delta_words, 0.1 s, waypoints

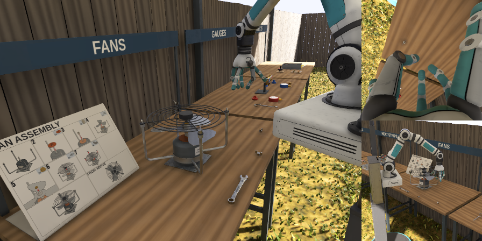R 287 271 1157, 0 100 0, -60 0 80, 30, tips 0 -23 147, 113 -37 129, 14 19 147, -14 18 147, -113 -37 129. Base. Camera 526, -2 35 94, 100 6 0

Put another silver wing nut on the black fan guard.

R right 29 down 9 away 5 cw 1 open 1t500500499i500500500m499499499r500500500l500500500 B500500500
